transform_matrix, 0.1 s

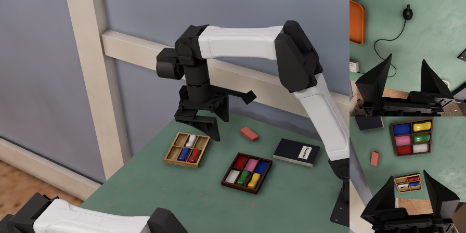R 399 -296 119, -7 -3 -100, -11 99 -2, 75. L 398 296 114, -5 0 -100, -3 100 0, 75. Camera -78 725 1002, 41 -69 -60, -89 -45 -9
right matrix: -0.991 -0.115 -0.067 0.399 -0.113 0.993 -0.029 -0.296 0.070 -0.021 -0.997 0.119; gripper: 0.075
left matrix: -0.998 -0.026 -0.051 0.398 -0.026 1.000 -0.003 0.296 0.051 -0.002 -0.999 0.114; gripper: 0.075

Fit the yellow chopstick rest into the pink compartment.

right gripper: 0.069
